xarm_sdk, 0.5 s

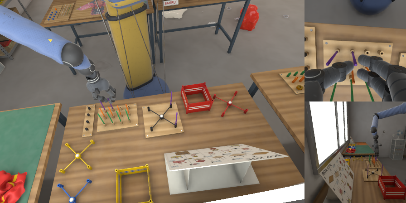R 465 -457 141, -2 10 -99, 42 90 9, 6, tips 0 -14 176, 15 14 178, -15 14 178. Base. Camera 1109 -499 869, -53 27 -80, 53 85 -7
arm.set_servo_cartesian([464.7, -456.5, 140.8, 175.1, -3.3, 155.4])
arm.set_gripper_position(34)
arm.move_thumb(0.0, -14.4, 176.1)
arm.move_index(15.2, 14.3, 177.7)
arm.move_middle(-15.2, 14.1, 177.9)
base.move(0.0, 0.0, 0.0)

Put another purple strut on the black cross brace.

arm.set_servo_cartesian([464.6, -456.6, 140.8, 175.1, -3.3, 155.4])
arm.set_gripper_position(0)
arm.move_thumb(0.0, -8.4, 176.3)
arm.move_index(15.2, 8.4, 177.7)
arm.move_middle(-15.2, 6.9, 178.0)
